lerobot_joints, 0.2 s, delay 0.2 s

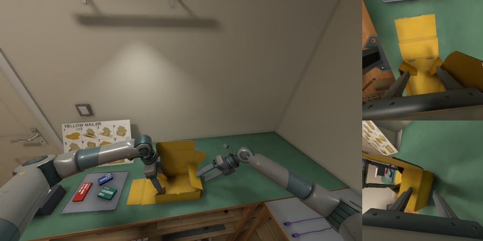R joints 40 47 -50 107 -89 64 -147, 549 -129 75, 3 72 -70, 14 -69 -71, 70. L joints 68 36 -80 113 -106 84 -10, 534 102 79, 2 -18 -98, 100 9 0, 89. Torso joints 797. Base. Camera 142 -3 686, 86 -2 -52, -2 -100 0
{"right_j1.pos": 39.9, "right_j2.pos": 47.0, "right_j3.pos": -50.0, "right_j4.pos": 106.9, "right_j5.pos": -88.9, "right_j6.pos": 64.0, "right_j7.pos": -146.5, "right_grip.pos": 55, "left_j1.pos": 68.0, "left_j2.pos": 36.0, "left_j3.pos": -80.0, "left_j4.pos": 113.3, "left_j5.pos": -105.9, "left_j6.pos": 83.8, "left_j7.pos": -10.0, "left_grip.pos": 69, "t1.pos": 796.8, "forward.pos": 0.0, "left.pos": 0.0, "turn_left.pos": 0.0}

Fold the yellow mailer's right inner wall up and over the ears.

{"right_j1.pos": 51.7, "right_j2.pos": 37.9, "right_j3.pos": -61.5, "right_j4.pos": 113.9, "right_j5.pos": -110.5, "right_j6.pos": 79.9, "right_j7.pos": -120.6, "right_grip.pos": 47, "left_j1.pos": 67.0, "left_j2.pos": 35.9, "left_j3.pos": -80.6, "left_j4.pos": 112.6, "left_j5.pos": -106.9, "left_j6.pos": 83.1, "left_j7.pos": -10.4, "left_grip.pos": 69, "t1.pos": 795.6, "forward.pos": 0.0, "left.pos": -0.1, "turn_left.pos": 0.0}
